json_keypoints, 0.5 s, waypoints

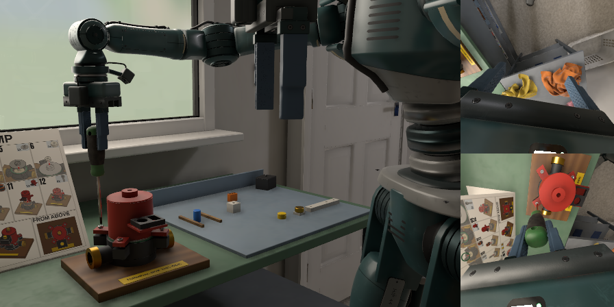R 606 -188 258, 0 0 -100, -81 59 0, 31. L 345 282 365, 0 0 -100, 0 100 0, 110. Base. Camera 451 739 393, -12 -98 -17, -99 13 0
{"right": {"points": [606.8, -188.1, 378.0, 627.1, -202.8, 258.0, 585.8, -173.0, 258.1]}, "left": {"points": [345.3, 282.3, 484.8, 345.3, 347.3, 364.8, 345.3, 217.3, 364.9]}, "base": [0.0, 0.0, 0.000]}

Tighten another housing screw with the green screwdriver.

{"right": {"points": [601.8, -186.3, 377.9, 619.0, -174.9, 257.8, 584.1, -198.1, 257.9]}, "base": [-0.3, 0.1, 0.000]}
